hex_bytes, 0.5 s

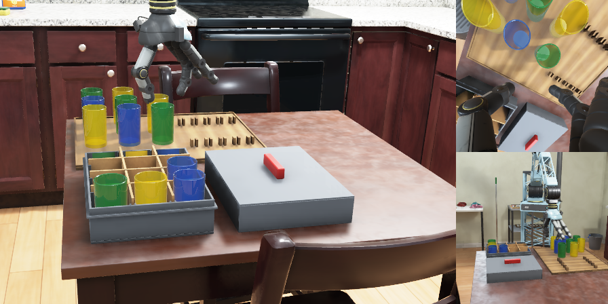R -134 329 1350, 3 100 3, 73 -4 68, 68, tips 0 -47 176, 30 124 157, 0 45 178, -30 123 159. Camera 1247, 1 33 94, 100 -3 0

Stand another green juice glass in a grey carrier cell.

A919A394A7E58136788CC800800800800800800800800800800800800
